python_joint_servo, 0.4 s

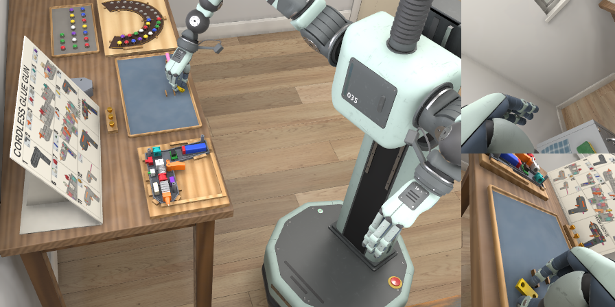R joints 146 46 -61 106 -49 -9 -70, 323 -516 18, 0 0 -100, 97 24 0, 8, tips 13 25 105, 14 54 105, 5 37 56, -8 35 50. L joints 170 61 50 120 79 -16 -37, 418 308 306, 0 0 -100, -100 0 0, 81, tips 13 10 103, 18 -89 104, 3 -89 105, -11 -90 102. Torso joints 666. Base. Camera 1007 569 1096, -44 -53 -73, -80 60 4
right.servo_j([2.543, 0.804, -1.062, 1.854, -0.857, -0.162, -1.227])
right.gripper.move(0.008)
right.move_thumb(0.013, 0.025, 0.105)
right.move_index(0.014, 0.054, 0.105)
right.move_middle(0.005, 0.037, 0.056)
right.move_ring(-0.008, 0.035, 0.050)
left.servo_j([2.970, 1.062, 0.865, 2.087, 1.380, -0.286, -0.645])
left.gripper.move(0.081)
left.move_thumb(0.013, 0.010, 0.103)
left.move_index(0.018, -0.089, 0.104)
left.move_middle(0.003, -0.089, 0.105)
left.move_ring(-0.011, -0.090, 0.102)
torso.move(0.666)
base.move(0.000, 0.000, 0.000)

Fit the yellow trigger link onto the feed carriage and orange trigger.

right.servo_j([2.545, 0.837, -1.063, 1.842, -0.879, -0.161, -1.251])
right.gripper.move(0.011)
right.move_thumb(0.014, 0.024, 0.105)
right.move_index(0.013, 0.057, 0.106)
left.servo_j([2.968, 1.059, 0.865, 2.087, 1.378, -0.286, -0.643])
